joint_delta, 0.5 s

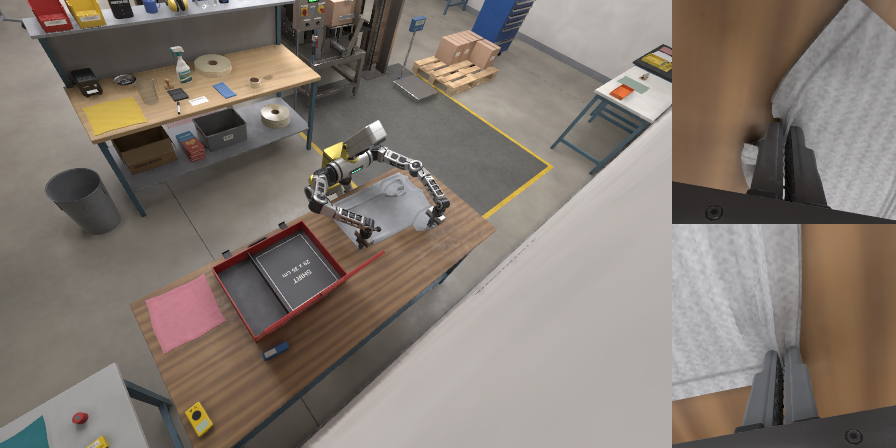R joints 118 44 -124 94 -71 76 -47, 478 -247 14, 1 1 -100, 100 -3 1, 4. L joints 102 17 -116 38 -65 85 -75, 615 228 15, 0 0 -100, -100 4 0, 4. Torso joints 255. Base. Camera 995 -1129 1512, -39 46 -80, 63 76 13

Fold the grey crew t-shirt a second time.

R517508506511510524502496 L567546508593501536546501 B500500500
